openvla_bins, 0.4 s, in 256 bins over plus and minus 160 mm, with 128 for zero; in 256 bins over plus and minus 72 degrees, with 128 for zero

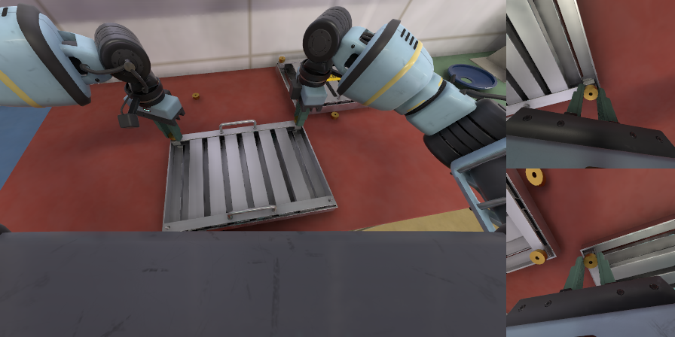R 137 -150 500, -1 48 88, 6 87 -48, 24. L -224 -95 473, 0 49 87, -94 -30 16, 24. Base. Head 0 60. Camera 418, 0 -50 -87

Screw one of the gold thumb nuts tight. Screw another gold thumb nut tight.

128 128 127 127 144 156 90 128 128 128 128 144 156 81 128 128 128 128 128
